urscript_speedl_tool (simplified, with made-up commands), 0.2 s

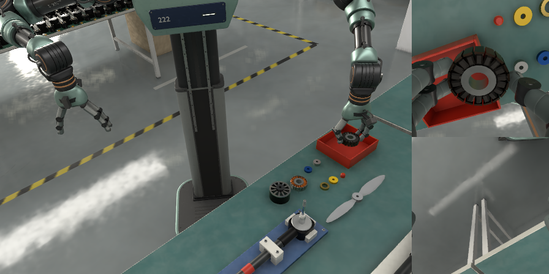R -430 573 783, 0 100 0, 100 0 4, 126, tips 0 -75 146, 12 74 147, -12 74 147. L 411 734 830, 0 100 0, -98 0 -22, 50, tips 0 33 145, 12 -34 147, -12 -33 147. Base. Camera 868, -6 64 77, 100 10 0

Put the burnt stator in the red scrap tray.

right: speedl(in_tool([0.000, 0.000, 0.000, 0.00, 0.00, 0.00]), a=5)
right: rq_move(0)
right: set_thumb([0.000, 0.000, 0.000])
right: set_index([0.000, 0.000, 0.000])
right: set_middle([0.000, 0.000, 0.000])
left: speedl(in_tool([-0.113, -0.151, 0.099, 0.01, -0.01, -0.72]), a=5)
left: rq_move(185)
left: set_thumb([0.000, 0.000, 0.000])
left: set_index([0.000, 0.000, 0.000])
left: set_middle([0.000, 0.000, 0.000])
set_base([0.000, 0.000, 0.00])
